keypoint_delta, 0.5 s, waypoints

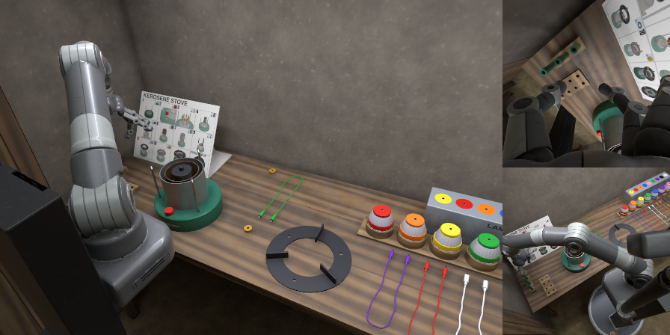R -587 750 1312, 0 100 -1, 92 1 40, 59, tips 0 -48 176, 30 124 157, 0 33 178, -30 124 157. Base. Camera 1764, -5 58 81, 100 8 0

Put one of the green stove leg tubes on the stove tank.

R448547538510501526490500478t500513500i500501500m500497500r500501500 B500500500
